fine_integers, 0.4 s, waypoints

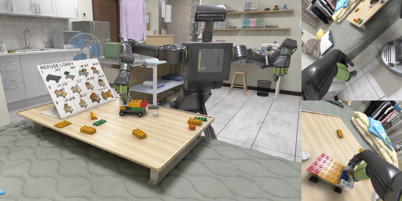R 276 -533 209, 3 -1 -100, 95 -32 3, 11, tips 15 34 124, 23 60 125, 6 60 125, -10 43 56, -21 42 51. L 234 358 275, -1 0 -100, -64 77 0, 6, tips 15 -32 125, 16 -62 125, 6 -43 75, -10 -40 66, -22 -39 60. Base. Camera 1380 -559 529, -95 14 -29, 14 99 0
27629,-53341,20874,25283,18170,231,1108,1493,3365,12428,2331,5960,12524,593,5985,12508,-990,4311,5629,-2148,4199,5094,23352,35778,27537,10750,-29470,-33,586,1466,-3168,12456,1562,-6170,12515,626,-4338,7481,-998,-4011,6641,-2164,-3878,6012,0,0,0

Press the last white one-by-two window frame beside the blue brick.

27634,-53368,20488,25290,18168,219,0,1593,4165,12228,2331,5460,12424,597,5679,12401,-1001,4323,5612,-2109,4204,5084,23352,35811,27525,10746,-29462,-12,615,1446,-3203,12458,1549,-6267,12520,622,-4326,7485,-984,-4006,6600,-2141,-3881,6020,-13,-10,1
